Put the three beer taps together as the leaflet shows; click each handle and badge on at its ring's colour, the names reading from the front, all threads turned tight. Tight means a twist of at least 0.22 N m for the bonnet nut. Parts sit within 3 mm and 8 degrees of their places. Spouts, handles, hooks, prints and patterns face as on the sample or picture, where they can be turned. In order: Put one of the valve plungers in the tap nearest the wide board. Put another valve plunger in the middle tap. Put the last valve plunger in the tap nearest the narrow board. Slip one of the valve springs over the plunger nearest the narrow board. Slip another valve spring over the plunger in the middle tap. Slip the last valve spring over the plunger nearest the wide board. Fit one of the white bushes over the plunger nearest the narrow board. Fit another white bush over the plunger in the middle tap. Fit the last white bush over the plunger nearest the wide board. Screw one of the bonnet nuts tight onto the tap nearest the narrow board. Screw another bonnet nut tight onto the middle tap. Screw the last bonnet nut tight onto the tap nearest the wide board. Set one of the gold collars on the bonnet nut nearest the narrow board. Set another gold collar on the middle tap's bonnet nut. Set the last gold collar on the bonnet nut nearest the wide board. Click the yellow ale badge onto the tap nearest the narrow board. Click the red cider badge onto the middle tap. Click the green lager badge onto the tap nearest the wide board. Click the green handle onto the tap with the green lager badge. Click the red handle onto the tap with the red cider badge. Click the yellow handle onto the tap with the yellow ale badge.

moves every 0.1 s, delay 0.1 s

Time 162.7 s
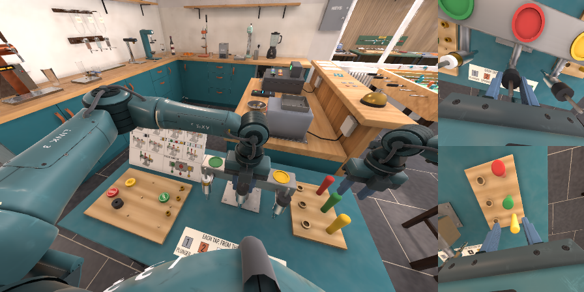C540 R603601315500600500595500470045e629525248 L517594317499600500591501458036e443533324 E511540

L501500500499553499500
L501500500499553499500
L501500500499553499500
L501500500499550499500
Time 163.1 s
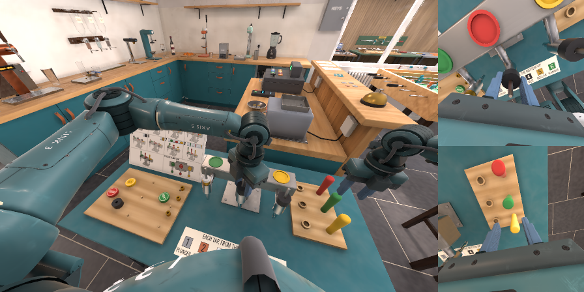C540 R603601315500600500595500470045e629525248 L517594318499600501544501410036e443534324 E511540

L501500500499532499500
L501500500499511499500
hold
hold
